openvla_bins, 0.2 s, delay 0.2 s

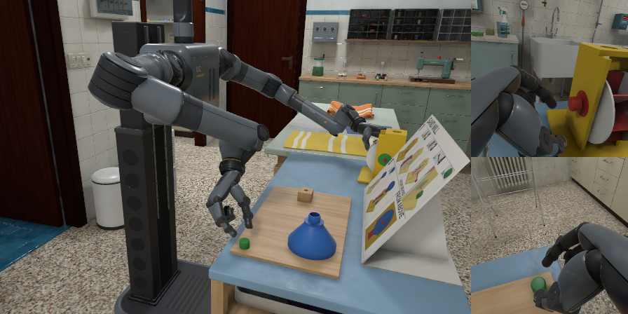R 8 161 806, 43 89 -17, -79 28 -54, 19, tips 17 22 123, 26 71 124, 6 44 74, -13 40 66. L 531 -27 1298, -7 87 -49, -93 12 35, 24, tips 17 -18 123, 26 -74 125, 6 -44 75, -13 -40 66. Base. Camera 469, 2 -94 -33

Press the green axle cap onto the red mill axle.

131 137 128 128 128 128 53 128 127 128 128 129 128 128 128 129 128 128 129 128 128 128 128 128 128 64 128 128 128 128 128 128 128 128 128 128 128 128 128 128 128
